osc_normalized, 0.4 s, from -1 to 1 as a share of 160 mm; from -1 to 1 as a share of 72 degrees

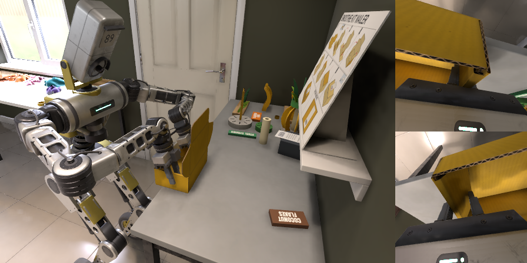R 438 -16 865, 30 1 -96, -7 100 -1, 34. L 431 182 840, 45 5 -89, -11 99 0, 9. Base. Camera 795 -565 1407, -39 79 -47, 89 45 2

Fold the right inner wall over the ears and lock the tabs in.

[0.075, -0.022, -0.057, 0.007, -0.112, 0.000, 0.65, 0.000, 0.000, 0.000, 0.000, 0.000, 0.000, 0.88, 0.000, 0.000, 0.000]
